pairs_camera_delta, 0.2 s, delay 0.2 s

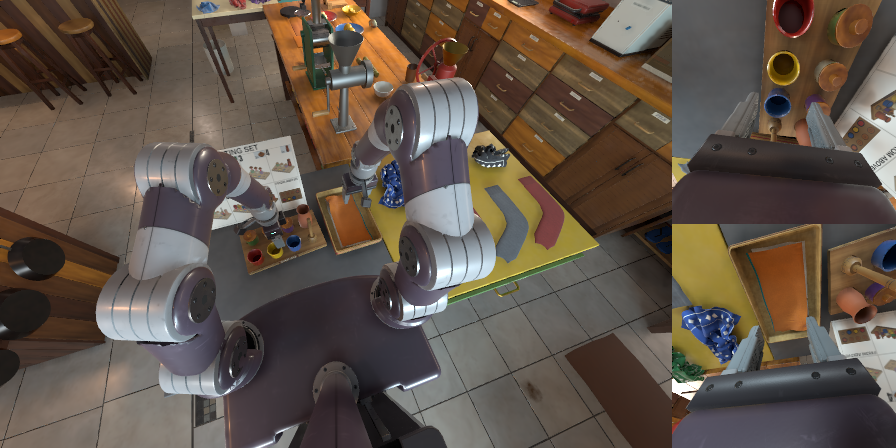R 65 -93 755, -5 35 94, -96 26 -14, 60. L -204 39 782, 0 48 88, -37 -82 44, 69. Base. Camera 845, 0 -49 -87

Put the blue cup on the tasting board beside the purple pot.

R: position x=+0 y=+0 z=+0 rotation rx=+0.0 ry=+0.1 rz=+0.0 | L: position x=-44 y=+3 z=-17 rotation rx=-0.6 ry=+0.0 rz=+0.0 grip=+3
